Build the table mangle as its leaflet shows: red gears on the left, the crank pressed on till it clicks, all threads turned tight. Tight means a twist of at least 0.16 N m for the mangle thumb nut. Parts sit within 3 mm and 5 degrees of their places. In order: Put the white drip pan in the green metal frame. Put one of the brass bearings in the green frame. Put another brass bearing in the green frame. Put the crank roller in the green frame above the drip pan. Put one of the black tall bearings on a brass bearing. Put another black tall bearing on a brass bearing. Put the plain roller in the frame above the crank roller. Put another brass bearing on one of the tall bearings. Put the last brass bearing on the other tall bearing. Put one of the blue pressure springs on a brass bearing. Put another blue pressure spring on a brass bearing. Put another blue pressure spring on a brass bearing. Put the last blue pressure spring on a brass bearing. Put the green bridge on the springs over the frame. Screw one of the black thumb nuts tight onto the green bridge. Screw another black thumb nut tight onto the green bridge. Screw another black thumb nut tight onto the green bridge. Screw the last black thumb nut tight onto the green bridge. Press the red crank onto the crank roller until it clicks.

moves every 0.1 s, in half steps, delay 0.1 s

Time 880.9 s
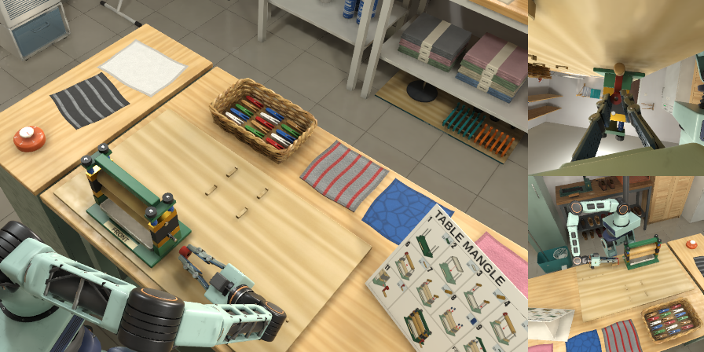C552 R463792412432524570440536429021e461707335

hold
hold
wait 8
R493496512
R488492523501498498500
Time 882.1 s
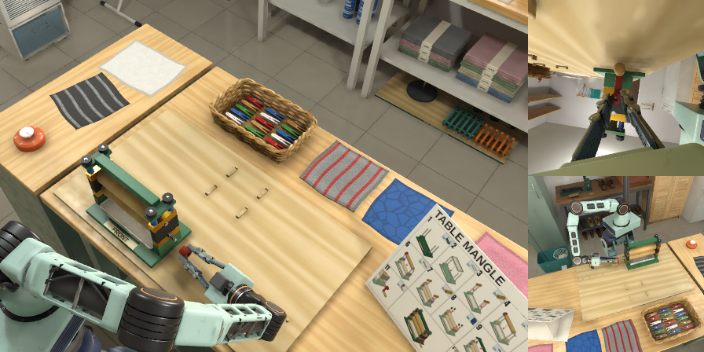C552 R463792412432524570440536429021e461707335

R486492524
R487496518
R492498509502500501500
hold
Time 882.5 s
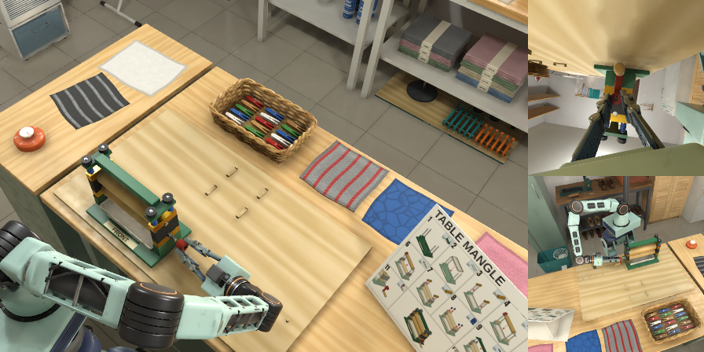C552 R461790416432524569441537428021e462705336

hold
hold
hold
R496500502
R492500505
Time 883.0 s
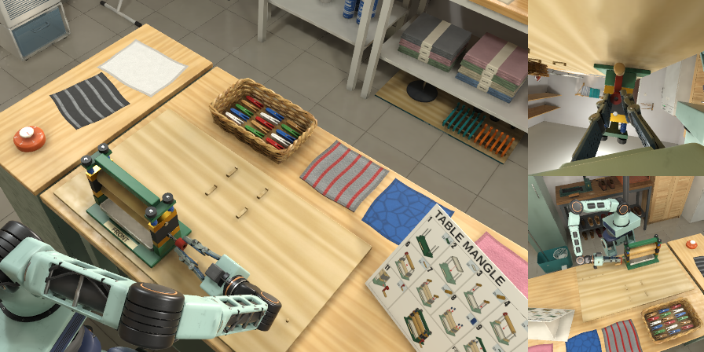C552 R460790417432524569441537429021e462705336

R490500508
R490500508
R491500507
R490500508
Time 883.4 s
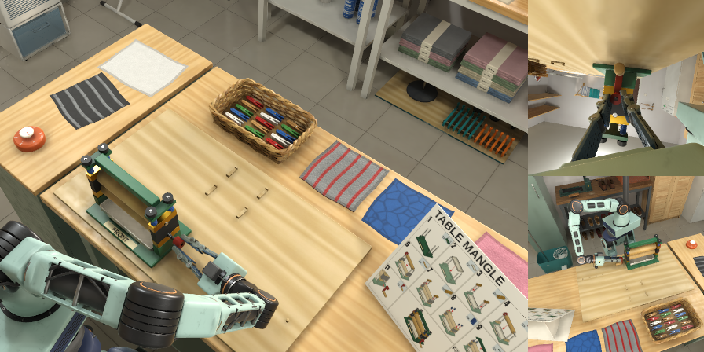C552 R459790418432524569441537429021e462705336

R487500511
R500500500
hold
R499500502
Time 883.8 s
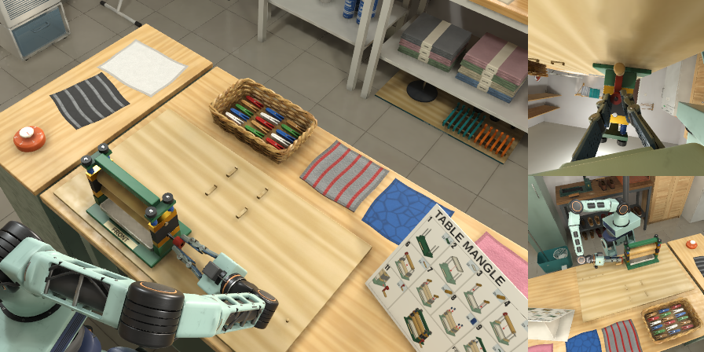C552 R459790418432524569441537429021e462705336

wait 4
R496500502
R493500503
hold
hold
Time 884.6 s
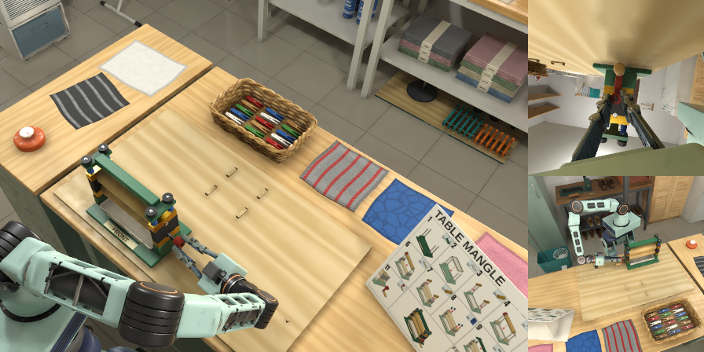C552 R459790418432524569441537429021e462705336

hold
R494500506
hold
R493502503
hold
R493500503
R493498503
hold
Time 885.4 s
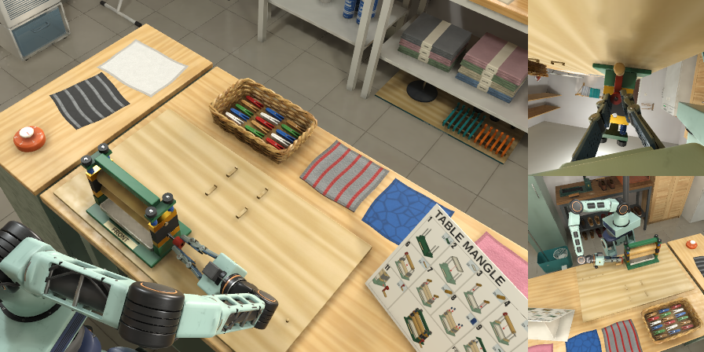C552 R459790418432524569441537429021e462705336

R494496506
R496496507
hold
R496498507
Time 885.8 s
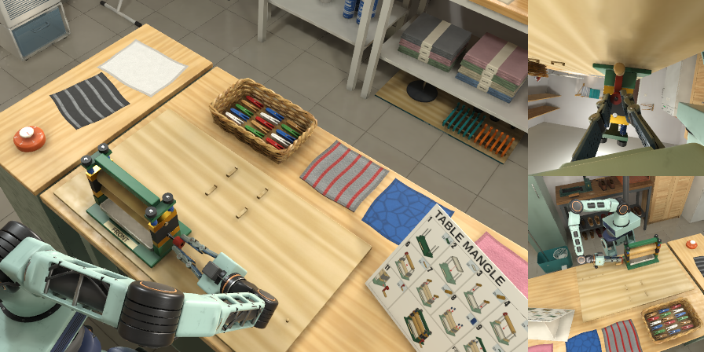C552 R459790418432524569441537429021e462704337

R496498507
R496500507
R494502506
hold
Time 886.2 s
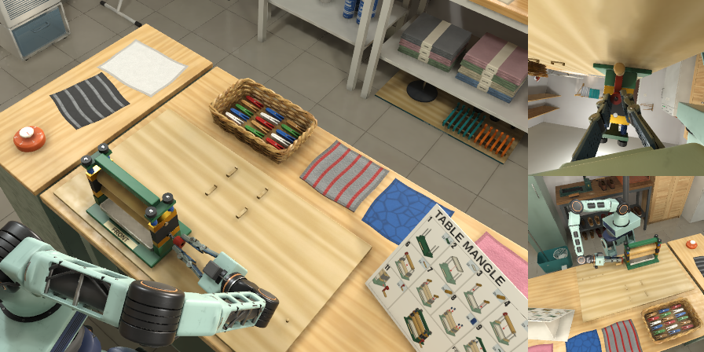C552 R459790418432524569441537428021e462705337

R494502506
R493504503
hold
R495500501
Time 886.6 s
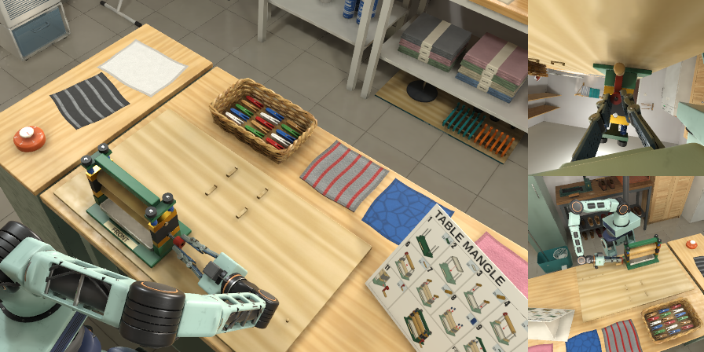C552 R458791418432524569441537429021e462705337

R499498502
R499500502
R495500504
R492500505
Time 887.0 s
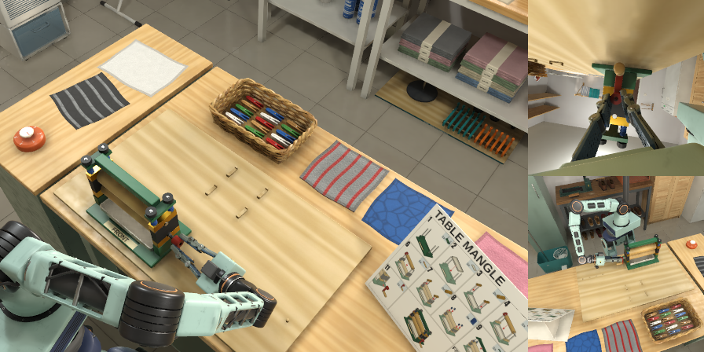C552 R458791419432524569441537429021e462705337

R493498508
R493500508
R491500507
R491500507
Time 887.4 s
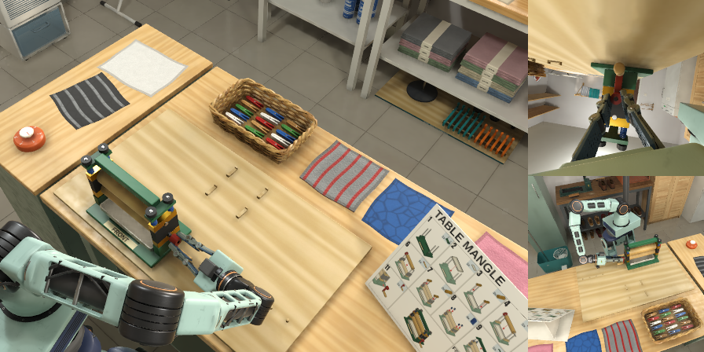C552 R456791421432524569441537429021e462704337

R491500507
R491500507
R491500507
R490500508
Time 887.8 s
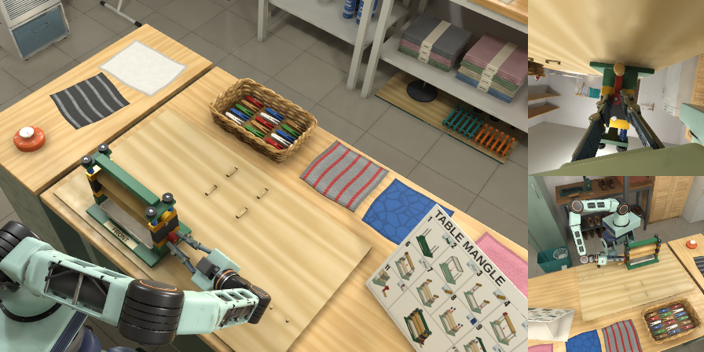C552 R455791421432524570440537429021e462704337

hold
hold
R490498508502498501500
hold
hold
R499500502500500500500
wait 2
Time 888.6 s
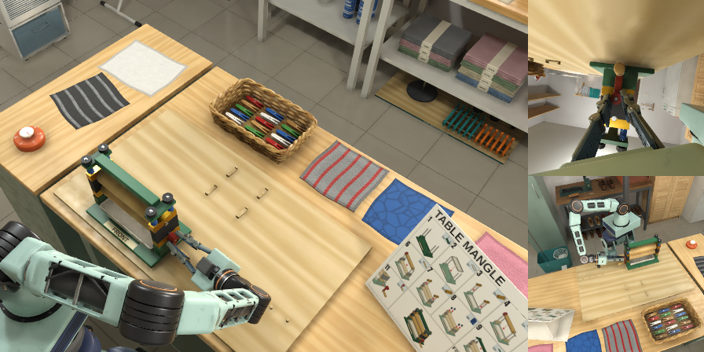C552 R455791421432524570440538429021e462704337

hold
hold
R504500498
R506500494
R506500494
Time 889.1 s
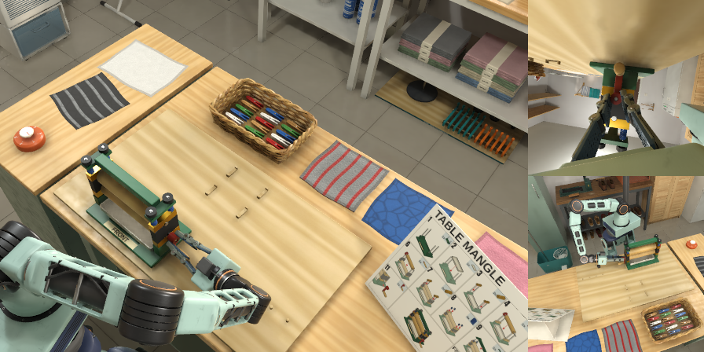C552 R455791421432524569440538429021e462704337

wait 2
R501500498
R500500500500500500514
R499500502
hold
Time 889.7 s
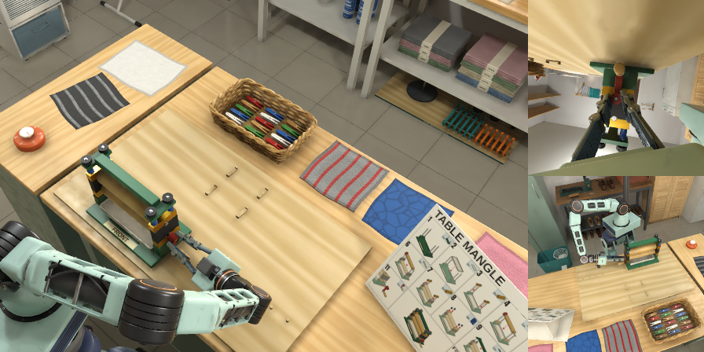C552 R455791421432524570440538429024e462704337

hold
hold
hold
R513496487
R525488473
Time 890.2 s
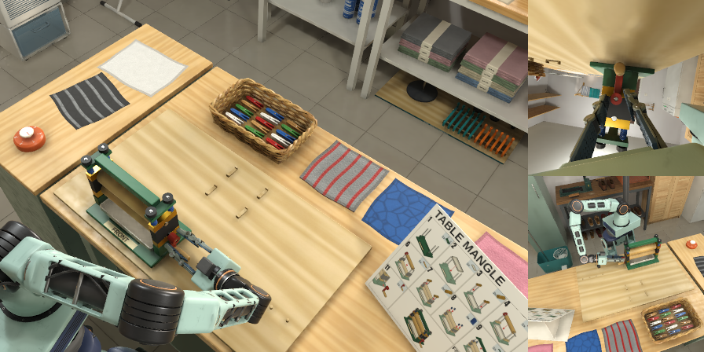C552 R455791421432524569440538429036e462704337

R535468465
R538452464
R534448471
R524452479
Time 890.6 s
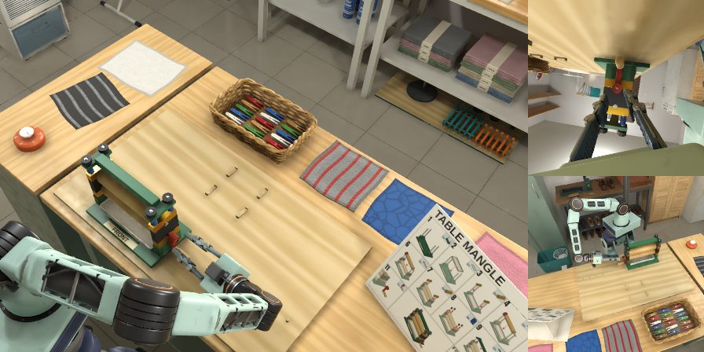C552 R462784414432524570440538429036e460700336

R517464487
R510478492e494494494
R507488497
hold
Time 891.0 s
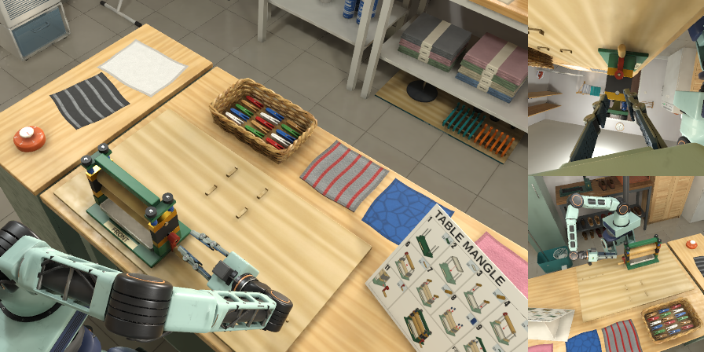C552 R466776411432524570440538429036e458696335

R499500502
hold
hold
hold
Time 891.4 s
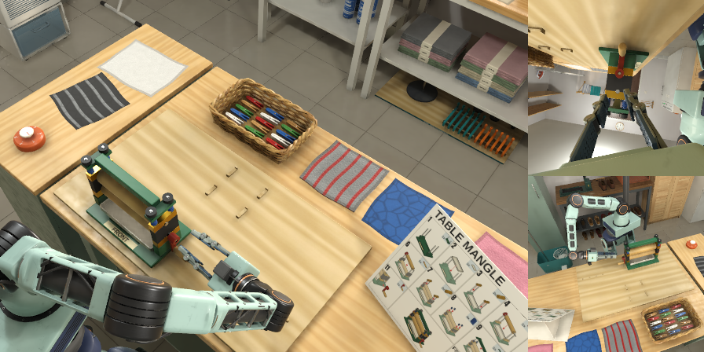C552 R466776411432524569440538429036e458696335

hold
hold
hold
hold
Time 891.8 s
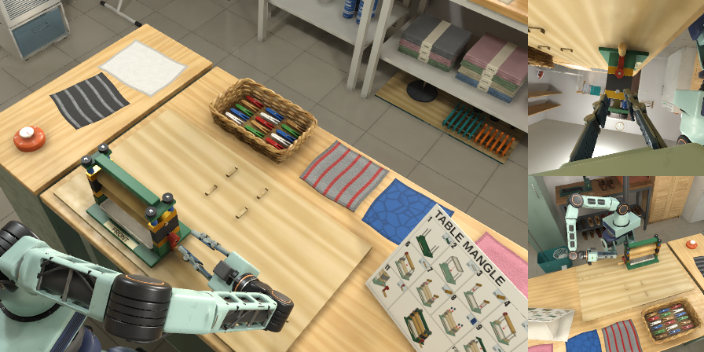C552 R466776411432524569440538429036e458696335

hold
hold
hold
hold
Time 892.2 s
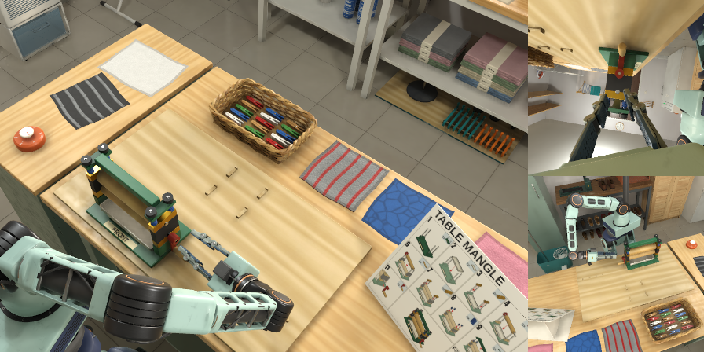C552 R466776411432524569440538429036e458696335

done
